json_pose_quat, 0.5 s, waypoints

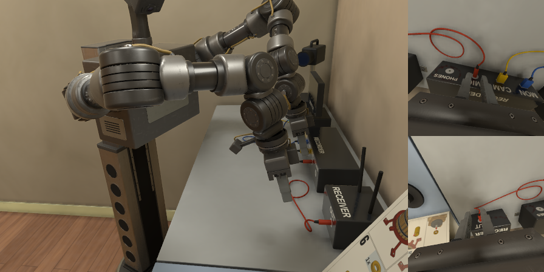R 608 -164 975, 23 11 -97, -42 91 0, 22. L 558 132 939, 23 10 -97, -42 91 0, 21. Base. Camera 800 -734 1391, -53 74 -41, 83 56 -7
{"right": {"position": [0.608, -0.164, 0.975], "rotation": [0.126, -0.214, 0.968, 0.027], "gripper": 0.022}, "left": {"position": [0.558, 0.132, 0.939], "rotation": [0.124, -0.212, 0.969, 0.027], "gripper": 0.021}, "base": [0.000, 0.000, 0.000]}

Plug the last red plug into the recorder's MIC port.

{"left": {"position": [0.511, 0.110, 0.983], "rotation": [0.123, -0.212, 0.969, 0.028]}}
